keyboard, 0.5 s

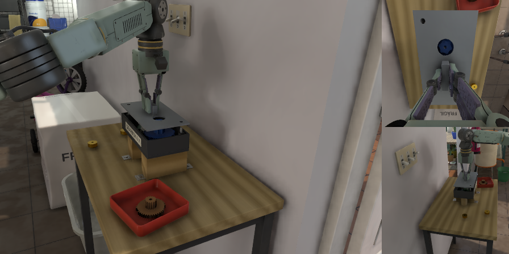R -100 268 813, 0 100 0, -89 0 -46, 14. Camera 1214, 1 38 93, 100 -3 0

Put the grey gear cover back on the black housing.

> f12 w1 x5
